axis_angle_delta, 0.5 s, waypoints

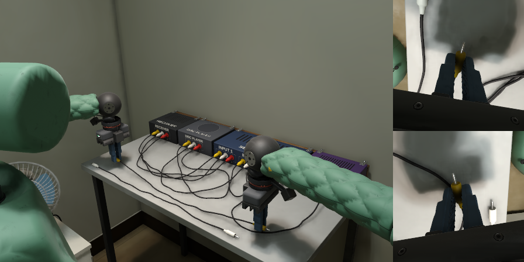R 623 -11 818, 0 0 -100, -97 -22 0, 11. L 532 610 818, -1 0 -100, 99 11 -1, 11. Base. Camera 17 -521 1431, 57 72 -40, 77 -64 -5

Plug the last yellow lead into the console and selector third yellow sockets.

right position: 9.1 1.2 4.3; rotation: 0.03 0.00 1.00 17.5; gripper: 0.0
left position: 9.9 -4.8 4.3; rotation: 0.00 -0.02 -1.00 18.3; gripper: 0.0
base: 0.0 0.0 0.0
